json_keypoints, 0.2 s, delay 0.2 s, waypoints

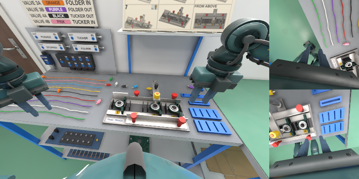R 351 -236 154, 0 1 -100, -9 -100 -1, 36. L 317 325 141, 0 0 -100, 71 -70 0, 29. Base. Head 0 41. Camera 114 0 411, 75 0 -66, 0 -100 0
{"right": {"points": [351.1, -236.8, 273.9, 353.6, -208.4, 154.0, 348.6, -263.8, 153.7]}, "left": {"points": [317.3, 325.0, 260.6, 334.4, 307.5, 140.6, 300.0, 341.7, 140.5]}, "base": [0.0, 0.0, 0.000], "head": [0.000, 0.720]}

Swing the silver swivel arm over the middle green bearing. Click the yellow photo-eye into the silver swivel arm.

{"right": {"points": [314.4, -325.3, 259.1, 317.0, -297.2, 139.2, 312.1, -352.6, 139.0]}, "left": {"points": [317.3, 324.8, 260.7, 334.4, 307.5, 140.7, 300.0, 341.7, 140.7]}, "base": [0.0, 0.2, 0.000], "head": [-0.004, 0.720]}
